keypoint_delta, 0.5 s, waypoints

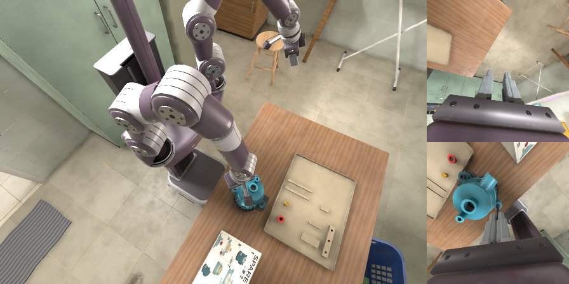R 69 733 185, 0 100 0, -92 0 -39, 5. L 326 583 676, 43 90 9, 14 -16 98, 24. Base. Camera 1004, -3 89 45, 100 3 0

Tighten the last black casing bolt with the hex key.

R498502501493499476510499522 L501500501499501498499500498 B500500500
